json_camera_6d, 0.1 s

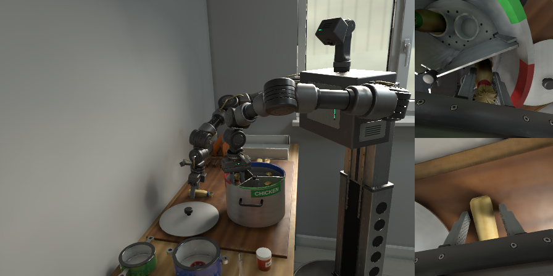R -63 270 1405, -11 92 36, 30 -32 90, 54. L 125 197 1181, 9 95 29, -98 14 -14, 28. Base. Camera 709, -9 -95 -31
{"right": {"position": [-0.063, 0.270, 1.405], "rotation": [-0.949, -0.209, 0.237, 0.296, -0.319, 0.900], "gripper": 0.054}, "left": {"position": [0.125, 0.197, 1.181], "rotation": [0.175, 0.270, -0.947, -0.980, 0.137, -0.142], "gripper": 0.028}, "base": [0.000, 0.000, 0.000]}

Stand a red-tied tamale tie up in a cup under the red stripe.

{"right": {"position": [-0.063, 0.270, 1.405], "rotation": [-0.948, -0.210, 0.238, 0.296, -0.319, 0.900], "gripper": 0.054}, "left": {"position": [0.126, 0.215, 1.186], "rotation": [0.174, 0.270, -0.947, -0.981, 0.136, -0.142], "gripper": 0.025}, "base": [0.000, 0.000, 0.000]}
